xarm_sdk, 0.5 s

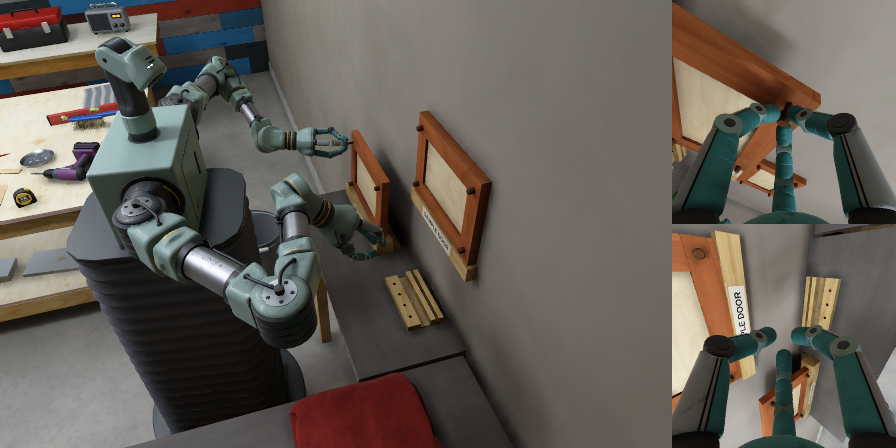R 500 -180 1089, 71 5 -70, -66 38 -64, 19, tips 0 -18 147, 15 9 147, -15 9 146. L 491 362 1027, 99 -10 -12, 14 87 48, 11, tips 0 13 146, 11 -7 147, -12 -7 147. Base. Camera 366 -965 1841, 5 76 -65, 99 -11 -5
right.set_servo_cartesian([499.9, -179.7, 1088.9, -137.7, 17.8, -104.5])
right.set_gripper_position(114)
right.move_thumb(0.0, -17.8, 146.7)
right.move_index(14.9, 8.6, 146.6)
right.move_middle(-15.3, 8.9, 146.4)
left.set_servo_cartesian([491.0, 361.8, 1026.9, 104.0, 60.3, 96.7])
left.set_gripper_position(64)
left.move_thumb(0.0, 12.6, 146.4)
left.move_index(11.3, -6.7, 146.6)
left.move_middle(-12.4, -7.0, 147.1)
base.move(0.0, 0.0, 0.0)

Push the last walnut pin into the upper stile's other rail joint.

right.set_servo_cartesian([500.0, -179.6, 1088.9, -137.8, 17.8, -104.6])
right.set_gripper_position(115)
right.move_thumb(0.0, -17.9, 146.7)
right.move_index(14.4, 8.2, 146.6)
right.move_middle(-15.3, 9.0, 146.3)
left.set_servo_cartesian([479.4, 360.4, 1026.6, 104.0, 60.3, 96.8])
left.set_gripper_position(0)
left.move_thumb(0.0, 8.8, 144.6)
left.move_index(5.7, -4.2, 143.7)
left.move_middle(-7.9, -4.9, 145.1)
base.move(0.0, -0.1, 0.0)
